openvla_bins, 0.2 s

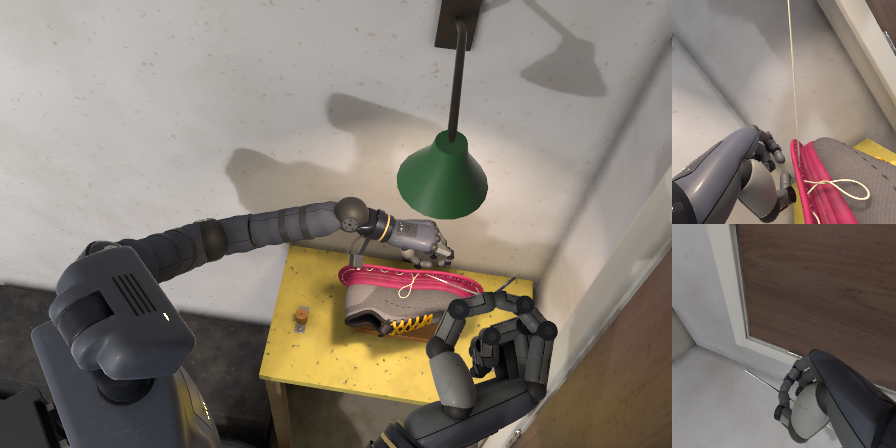R 126 50 544, 6 -99 14, 100 5 -6, 0, tips 18 39 106, 19 51 108, 7 45 63, -10 43 56, -22 41 51. L 215 89 1461, 52 59 62, -83 18 52, 5, tips 17 -33 106, 18 -61 108, 6 -43 75, -10 -40 66, -21 -39 60. Base. Camera 1487, 1 -55 -83

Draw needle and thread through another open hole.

127 126 109 138 129 127 0 128 128 128 128 128 128 128 128 128 128 128 128 128 128 128 128 128 128 128 128 128 14 128 128 128 128 128 128 128 128 128 128 128 128 128 128 128 128 128 128
